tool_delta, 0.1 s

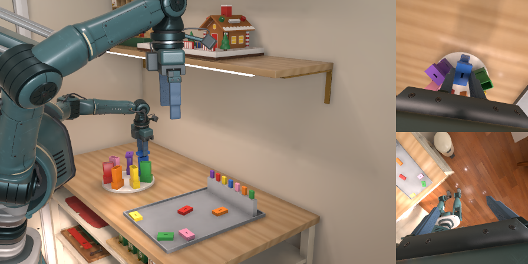R -61 197 855, 0 100 0, 24 0 -97, 110. L -250 608 1750, -3 99 13, 64 12 -76, 31. Base. Camera 737, 0 28 96, 100 1 0

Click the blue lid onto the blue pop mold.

R500500500 L500500503500500500469
